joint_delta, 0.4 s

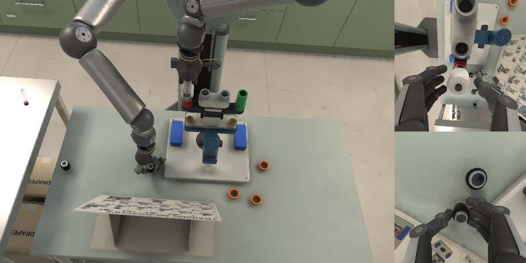R joints 88 24 -127 84 -52 2 16, 540 -176 43, 0 1 -100, -70 71 1, 28, tips 0 -22 144, 23 20 146, 0 23 147, -23 20 146. L joints 120 5 -104 112 -67 25 18, 394 -49 342, -2 -1 -100, 100 0 -2, 58, tips 0 36 145, 23 -34 147, 0 -39 147, -23 -34 147. Torso joints 784. Base. Camera 1100 -31 1182, -54 2 -84, -4 100 5

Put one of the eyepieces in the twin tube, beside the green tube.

R500500500500500500500485t500502499i500500500m500495499r500500500 L523508519496485531494499t500501500i500498500m500503500r500498500 B500500500
